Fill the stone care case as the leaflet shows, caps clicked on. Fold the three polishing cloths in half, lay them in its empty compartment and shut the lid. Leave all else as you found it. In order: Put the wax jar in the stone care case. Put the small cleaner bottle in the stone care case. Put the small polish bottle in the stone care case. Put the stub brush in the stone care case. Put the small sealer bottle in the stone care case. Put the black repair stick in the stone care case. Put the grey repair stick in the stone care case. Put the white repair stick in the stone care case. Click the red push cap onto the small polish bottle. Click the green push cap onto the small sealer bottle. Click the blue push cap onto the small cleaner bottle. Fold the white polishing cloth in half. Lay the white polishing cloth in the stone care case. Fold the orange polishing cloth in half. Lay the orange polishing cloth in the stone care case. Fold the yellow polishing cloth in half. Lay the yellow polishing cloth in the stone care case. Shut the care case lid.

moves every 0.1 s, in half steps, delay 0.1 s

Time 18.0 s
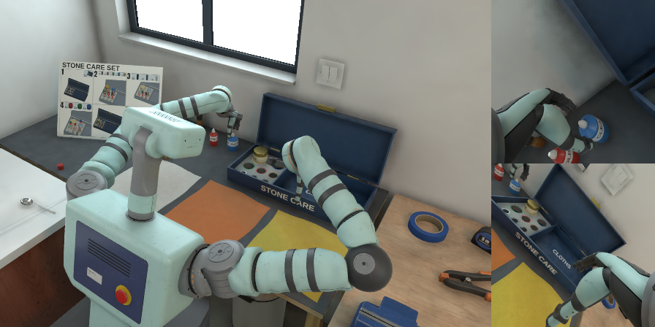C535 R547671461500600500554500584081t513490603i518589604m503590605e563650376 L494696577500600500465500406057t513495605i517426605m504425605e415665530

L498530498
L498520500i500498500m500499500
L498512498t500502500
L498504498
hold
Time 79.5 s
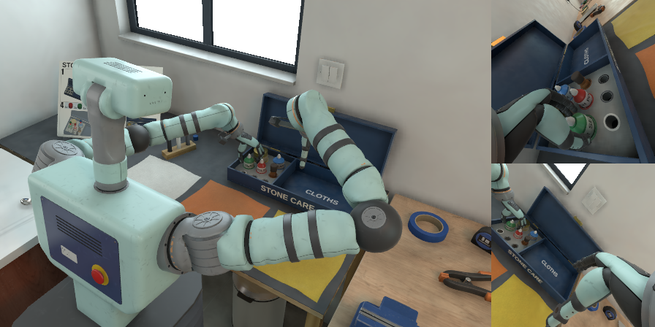C535 R547643461500600500554500584081t513490603i518589604m503590605e559621374 L510698537502600501400502496043t512488605i517433605m503433605e418664514

L488432502500496500500
L481444505500490500500t500499500i500501500
L469462509500482500500
L457480513500474500500m500501500
L452490516500470500500t500499500
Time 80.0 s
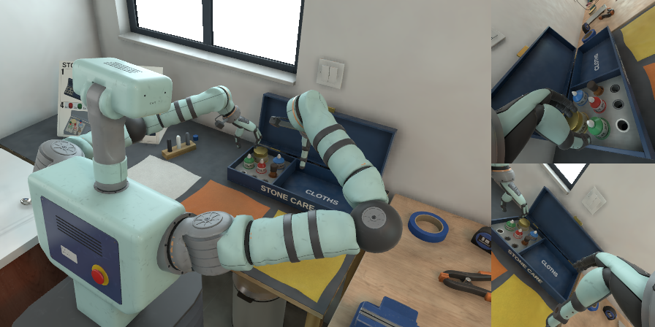C535 R547643461500600501554500584081t513490603i518589604m503590605e559621374 L505684539502600502401502485042t513488605i517434605m503433605e411658518

L450494516498470500500
L450496514498470500500t500499500
L452496514500470500500
L452494516500470500500t500499500i500501500m500501500
L452496516498470500500
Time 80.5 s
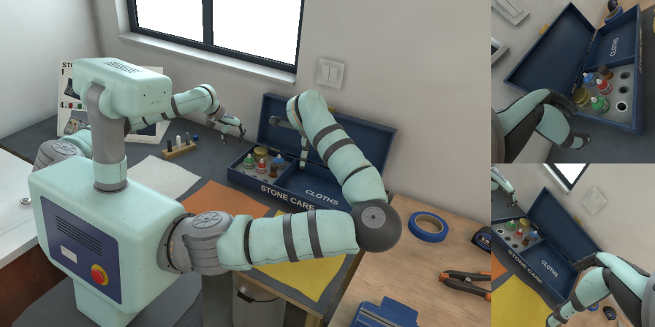C535 R547643461500600501554500584081t513490603i518589604m503590605e559621374 L492683543502600502410502457040t513487605i517434605m503434605e398658521

L450496516498470500500t500497500i500502500
L450496516500468500500t500499500i500501500
L452496514500468502500t500499500
L452494514498470502500i500501500m500501500
L452494516498470500500
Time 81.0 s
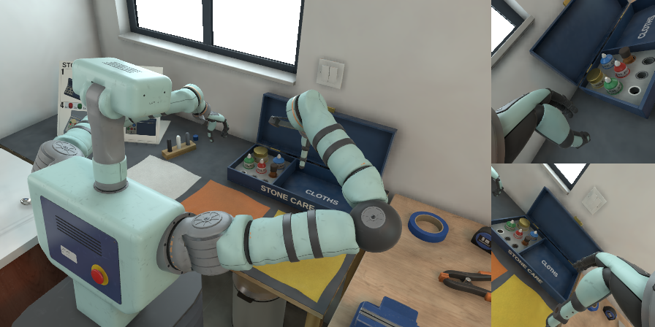C535 R547643461500600501554500584081t513490603i518589604m503590605e559621374 L479683548501600501427502432038t513486605i517436605m503435605e388655522

L452496516500470500500
L450494516500470500500t500499500
L450494514498470500500m500501500
L452496514498470502500
L454496515500470502500i500501500
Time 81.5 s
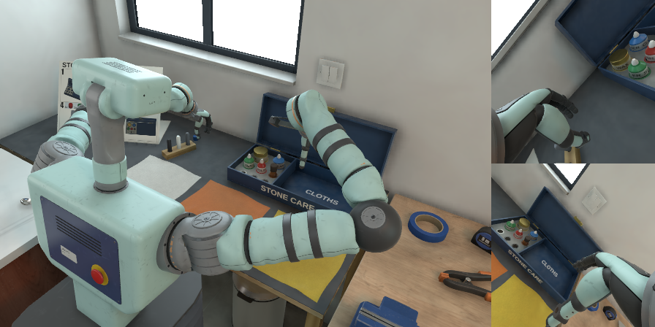C535 R547643461500600500554500584081t513490603i518589604m503590605e559621374 L465682552501600501450501414036t513485605i517436605m503436605e379652522

L452494516500470500500t500499500
L452494514500470500500
L452496514500470502500m500501500
L452496516498470502500
L452494516498468500500t500499500i500501500
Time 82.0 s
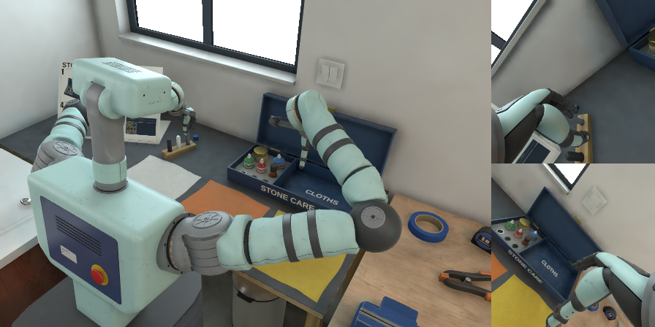C535 R547643461500600500554500584081t513490603i518589604m503590605e559621374 L452682557500600501477501403034t513484605i517437605m503437605e372649521

L452494514500468500500
L452500514500472500500
L453512513500476502500
L457524513500484502500
L463534512
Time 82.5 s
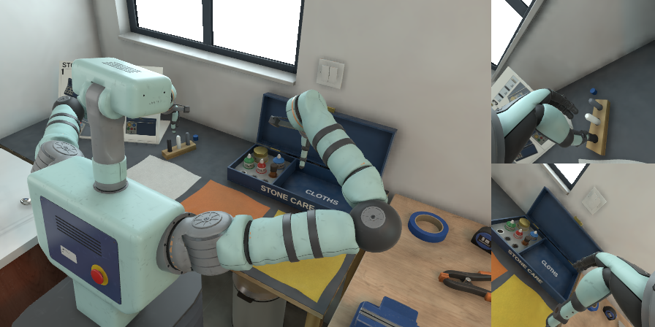C535 R547643461500600501554500584081t513490603i518589604m503590605e559621374 L439684561500600500503500400033t513483605i517438605m503438605e366647519

L473534508500498500500
L481524505
L488512502
hold
hold
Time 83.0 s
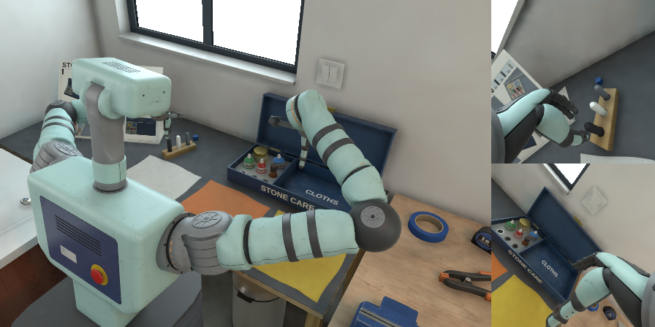C535 R547643461500600500554500584081t513490603i518589604m503590605e559621374 L434691564500600500505500400033t513483605i517438605m503438605e362649518

hold
hold
hold
L502498498
hold
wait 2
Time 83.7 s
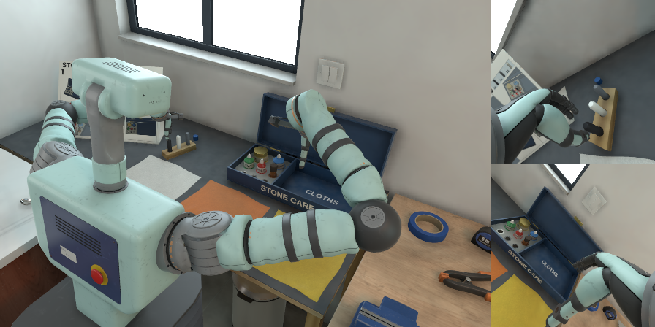C535 R547643461500600500554500584081t513490603i518589604m503590605e559621374 L434691563500600500505500400033t513483605i517438605m503438605e363649518

L499502496m500501500
L499510496t500499500i500501500
L500516498
L500520498500502500500
L500520498
L500518498
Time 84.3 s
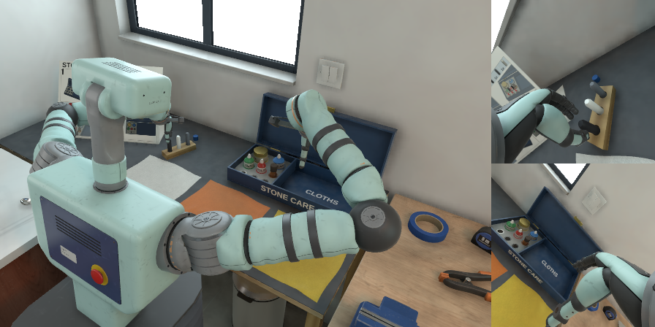C535 R547643461500600500554500584081t513490603i518589604m503590605e559621374 L434695563500600500504500400031t513483605i517439605m503439605e363652518

L500512498
L500506498
hold
hold
hold
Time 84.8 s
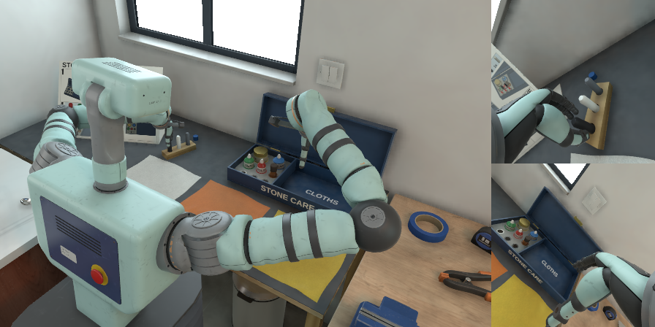C535 R547643461500600500554500584081t513490603i518589604m503590605e559621374 L435698563500600500504500400031t513483605i517439605m503439605e363653518

Lt500495500i500505500m500505500
hold
Lt500495500i500505500m500505500
Lt500495500i500505500m500505500
Lt499495500i500505500m500505500
Li500505500m500505500
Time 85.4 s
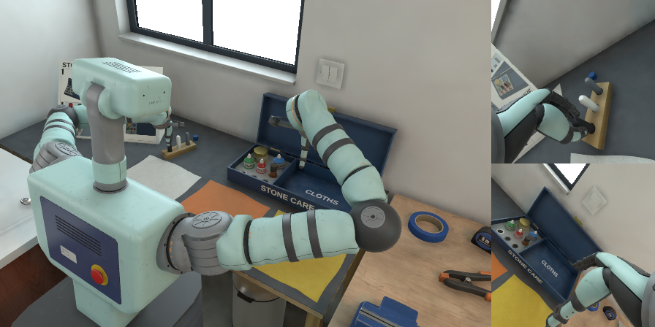C535 R547643461500600500554500584081t513490603i518589604m503590605e559621374 L435698563500600500504500400017t513476605i517447605m503446605e363653518

Lt500495500i501506500m500505500
Lt500495500i501506500m500505500
Lt500499500i500501500m500505500
Lt500500499m500505500
Lt500494499i499505499m500501500
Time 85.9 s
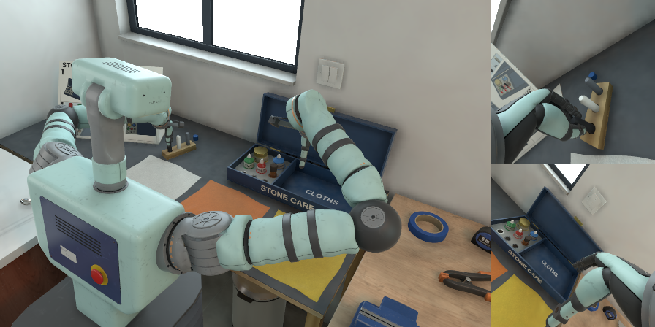C535 R547643461500600500554500584081t513490603i518589604m503590605e559621374 L435698563500600500504500400011t512475605i518450606m503452606e363653518

Lt501488497i500508498m500501499
Lt501485496i500510497m501501498
Lm501503498
Lt501488496
Lm500504498
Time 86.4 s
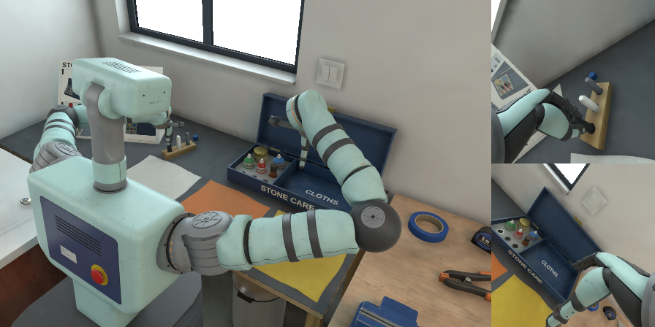C535 R547643461500600500554500584081t513490603i518589604m503590605e559621374 L435698563500600500504500400009t512472605i519451606m504451605e363653518

Lt502488496
Lt502487496
hold
Li498510496
Lm500504498
L500492498t503486496
L500484498
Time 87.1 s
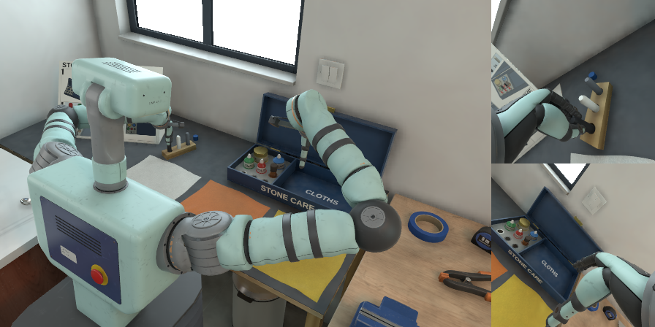C535 R547643461500600500554500584081t513490603i518589604m503590605e559621374 L435698563500600500504500400009t512473605i518451606m503452605e363653518

L498478498
L498476498t502485495
L500476498i500511496
L500476498
L500472498t502485495
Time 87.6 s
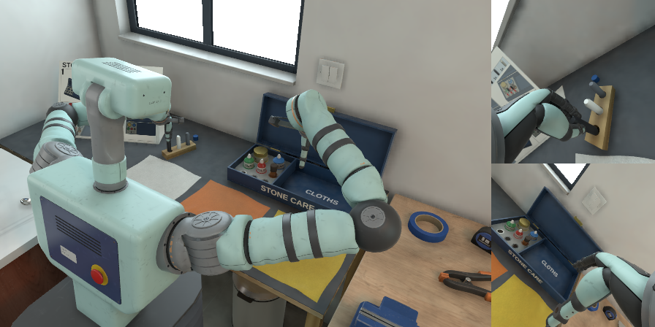C535 R547643461500600500554500584081t513490603i518589604m503590605e559621374 L435693563500600500504500400008t512472605i518451606m503452605e363650518

L498464498t502484495m501504498
L502452498
L509442493
L522446484
L542464473500502500500
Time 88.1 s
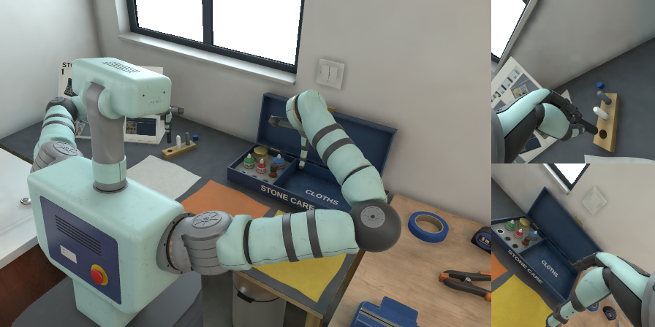C535 R547643461500600500554500584081t513490603i518589604m503590605e559621374 L436681562500600500504500400008t512472605i519451606m504452605e365645519

L558482467500504500500
L567492461498504500500
L571496459500504500500
L569496459500506500500t504485495i498512496m500505498
L569496459
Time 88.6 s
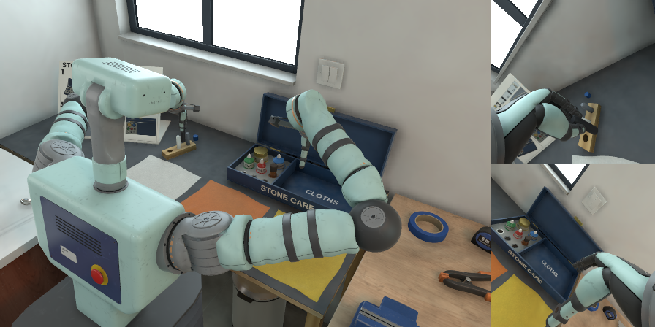C535 R547643461500600500554500584081t513490603i518589604m503590605e559621374 L454678553500600500501500400008t512472605i519451606m504452605e381644522

L569498459500504498500
L569498459500504498500
L569496459500504500500
L569496459500506500500
L569496459
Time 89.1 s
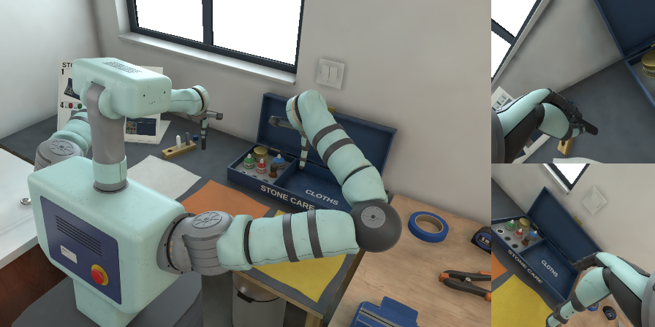C535 R547643461500600500554500584081t513490603i518589604m503590605e559621374 L473678542499600499497499400008t513472605i519451606m503452605e400642522

L569496459502504498500e571506485
L567496459502504498500e570508483
L567498459500504498500
L567498461500506498500
L567496461
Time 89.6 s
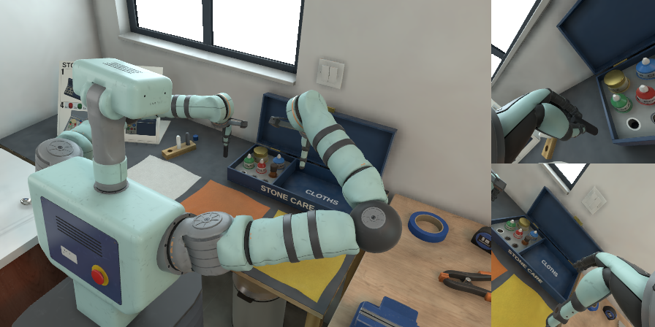C535 R547643461500600500554500584081t513490603i518589604m503590605e559621374 L493678531500600499493499400008t513472605i519451606m503452605e419642517

L567496459500504500500
L567496459500506500500
L567496459
L565500462502504498500
L559508464502504498500
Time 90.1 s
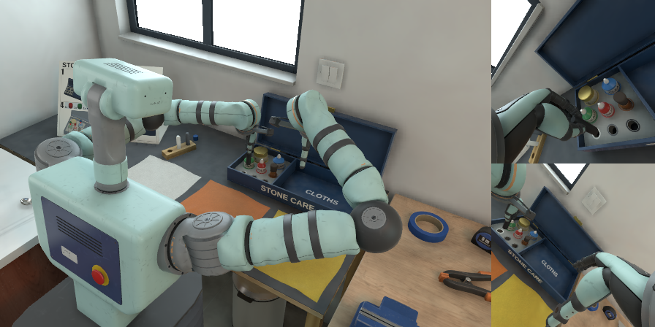C535 R547643461500600500554500584081t513490603i518589604m503590605e559621374 L513678520499600499489499401008t513472605i519451606m503452605e438642505

L546518473
L528532484500502498500
L511538492
L504530497
L500516498
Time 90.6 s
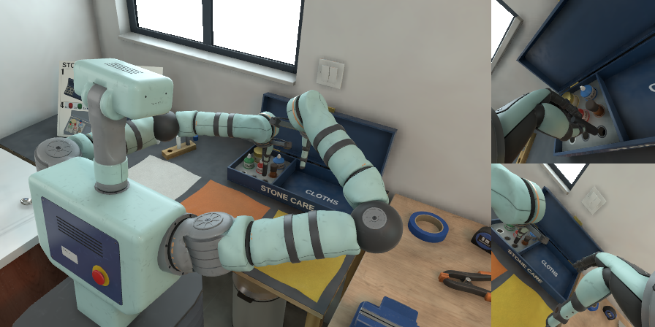C535 R547643461500600501554500584081t513490603i518589604m503590605e559621374 L523686515499600499487499401008t513472605i519451606m503452605e445646498

hold
Li498513495m500503499
hold
hold
L496498501
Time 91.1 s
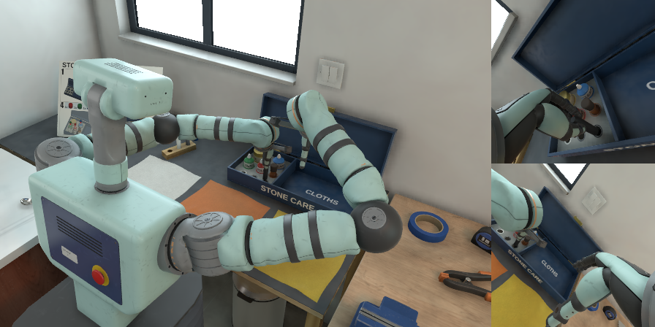C535 R547643461500600501554500584081t513490603i518589604m503590605e559621374 L523688515500600499487499401008t513472605i519451606m503452605e445647498

L496498501502500498500
L494500499505500495500
L491504497509500493500
L493508495507500493500
L495508497503500495500
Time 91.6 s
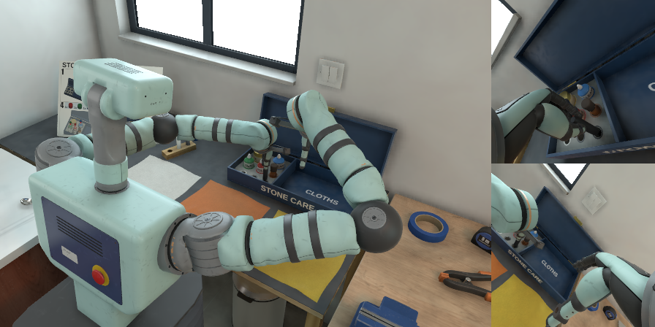C535 R547643461500600501554500584081t513490603i518589604m503590605e559621374 L523689515504600504487504401008t513472605i519451606m503452605e443648500

L496508499
L496508499502500500500
L496508499
L496508499
L496506499
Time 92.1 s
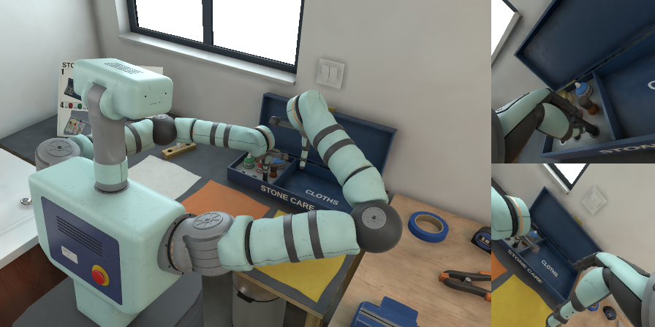C535 R547643461500600501554500584081t513490603i518589604m503590605e559621374 L523693515505600506487506401008t513472605i519451606m503452605e443650501

L498506500
L498508500
L496508499
L496508499
L496508499
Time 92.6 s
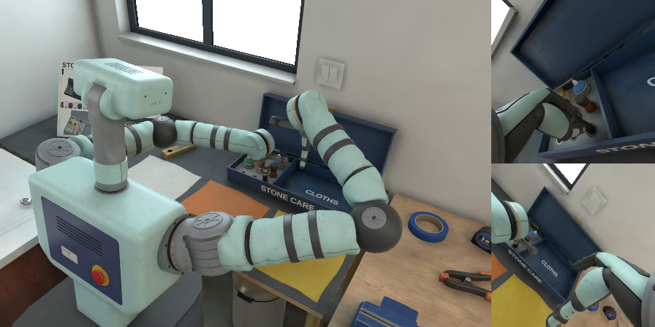C535 R547643461500600501554500584081t513490603i518589604m503590605e559621374 L523696515505600506487506401008t513472605i519451606m503452605e443652500

L496508499
L498506498
L498502498
L496496499
hold
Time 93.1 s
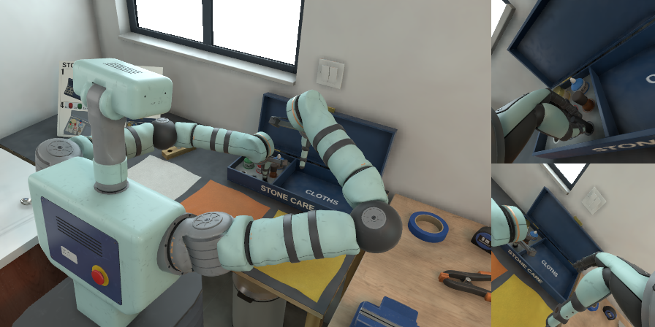C535 R547643461500600501554500584081t513490603i518589604m503590605e559621374 L523697515505600506487506401008t513472605i519451606m503452605e443653500

Lt502485495
hold
hold
hold
Lt501492498i499507498m500502500
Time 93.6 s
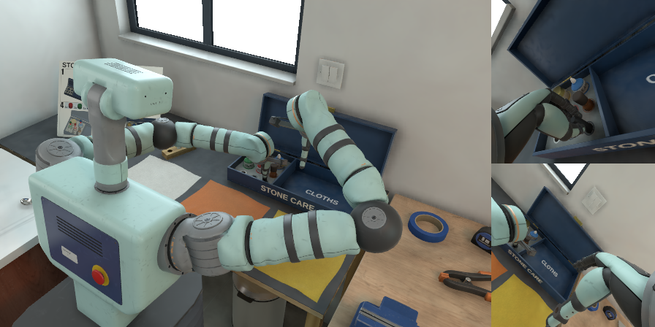C535 R547643461500600501554500584081t513490603i518589604m503590605e559621374 L523697515505600506487506401008t513472605i519451606m503452605e443653500

Lt501500500i500501500m500501500
Lt500501500i500499500m500499500
Lt500502500i500499500m500498500
Lt500502500i500498500m500497500
Lt500502500i500497500m500497500
Lt500506500i499492499m500493500
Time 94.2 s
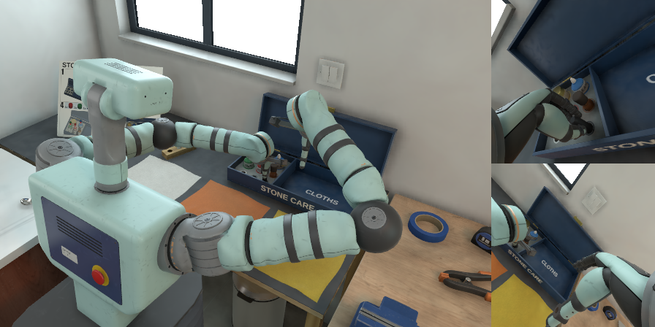C535 R547643461500600501554500584081t513490603i518589604m503590605e559621374 L523697515505600506487506401014t513475605i519448607m503449606e443653500

Lt500504500i499494499
hold
hold
hold
Li500501500
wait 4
L496496499
L494496499
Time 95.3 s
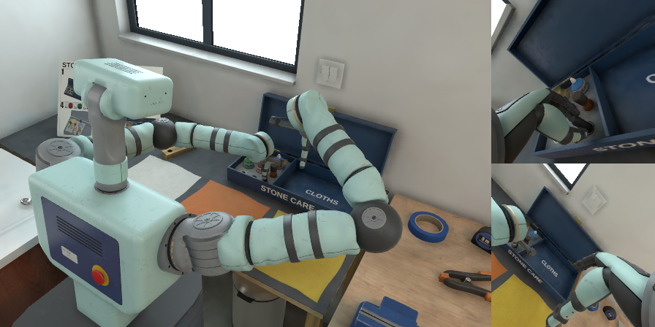C535 R547643461500600501554500584081t513490603i518589604m503590605e559621374 L523697515505600506487506401023t513479605i518443606m503443606e442653500

hold
hold
hold
L498480500
L498460500
L492446503
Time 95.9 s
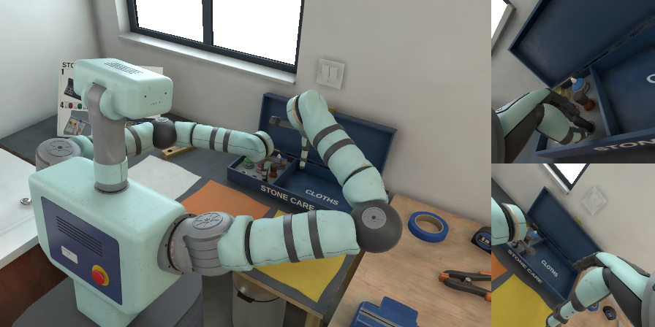C535 R547643461500600500554500584081t513490603i518589604m503590605e559621374 L523694515505600506487506401023t513479605i518443606m503443606e442650501

L483440511i500499500m500499500
L469454525500498500500
L453474538498496502500
L442488545498494502500
L437494550498494500500
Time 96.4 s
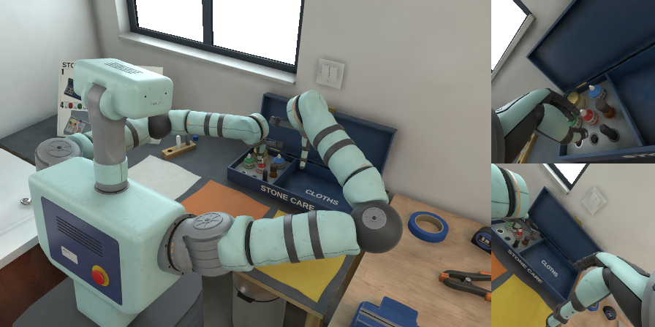C535 R547643461500600501554500584081t513490603i518589604m503590605e559621374 L515684522504600505489506401024t513479605i518442606m503442606e434646508

L435494551498496500500
L435496551498496502500t500501500i500499500m500499500
L437496550498494502500
L437496550498494502500
L437494550498496502500
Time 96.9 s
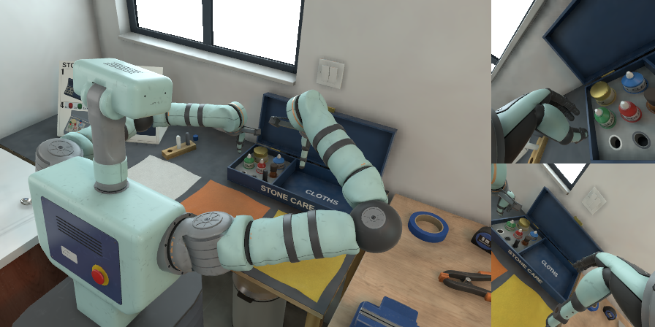C535 R547643461500600501554500584081t513490603i518589604m503590605e559621374 L498683536503600504494504400026t513480605i518442606m503442606e418647517

L437494550498496502500m500499500
L435496551498494502500
L435496551t500501500i499499500
L437494550498496500500
L437496552498494502500
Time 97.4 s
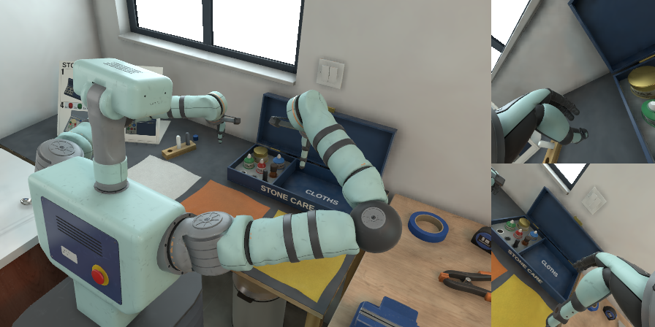C535 R547643461500600501554500584081t513490603i518589604m503590605e559621374 L481683550502600503498503400027t512480605i518441606m503441606e402647522

L437496550498494502500
L437496550498496502500t500501500i500499500m501499500
L437496550498496500500
L437496550498496500500
L439502548500496502500
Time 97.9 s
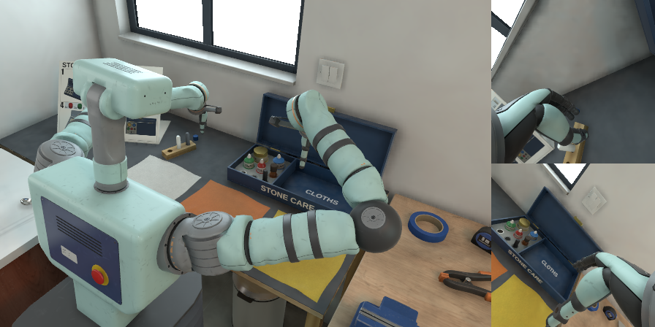C535 R547643461500600501554500584081t513490603i518589604m503590605e559621374 L463683565501600500502500400029t512481605i517440606m504440606e389647523

L444508543500496502500
L455520533
L467530523
L478528516
L485520508
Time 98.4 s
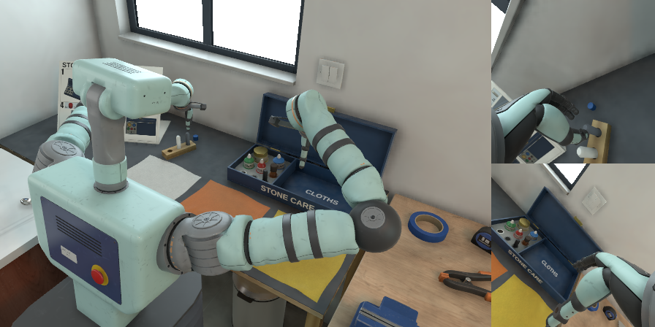C535 R547643461500600500554500584081t513490603i518589604m503590605e559621374 L451688575500600500504500400029t512481605i517440606m504440606e382650522

L492508501
L496500499
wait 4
L500496498
L502496498
hold
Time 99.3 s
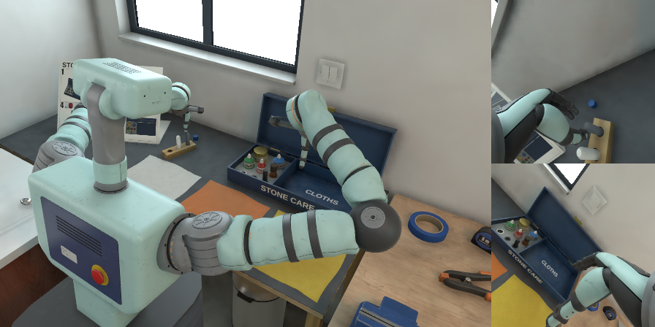C535 R547643461500600500554500584081t513490603i518589604m503590605e559621374 L450690576500600500504500400029t512481605i517440606m504440606e382651522

hold
hold
L497504496
L499510496
L500518498
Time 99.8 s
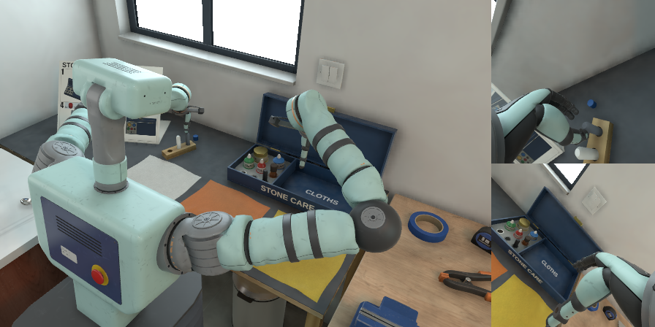C535 R547643461500600500554500584081t513490603i518589604m503590605e559621374 L450692576500600500504500400029t512481605i517440606m504440606e382652522

L500524498
L499522496
L499518496
L500512498
L500506498500498498500
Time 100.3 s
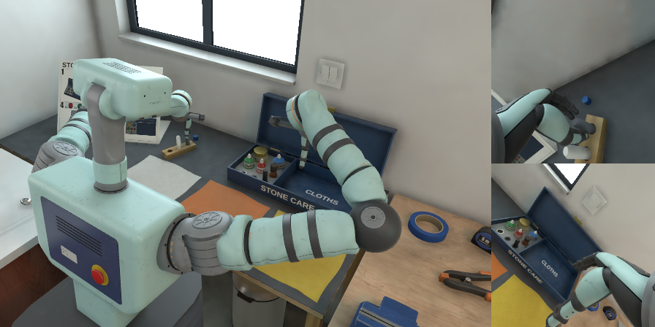C535 R547643461500600500554500584081t513490603i518589604m503590605e559621374 L450698576500600500504500400029t512481605i517440606m504440606e382655522

L498502498
L498498498500500500500
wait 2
Lt500495500i500504500m500504500
Lt500493500i500507500m500506500
Lt500493500
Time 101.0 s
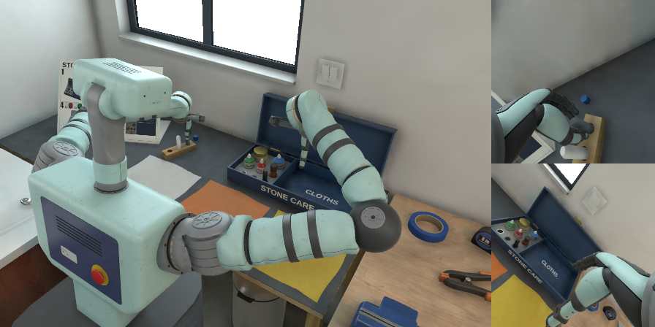C535 R547643461500600500554500584081t513490603i518589604m503590605e559621374 L450699575500600500505500400023t512478605i517443606m504443606e382655522

Lt500493499i500507499m500506499
Lt500494499i500507499m500506499
Lt500494500i500506500m500506500
Lt501500500i501500500m500505500
Lt501497499i500502499m500500499
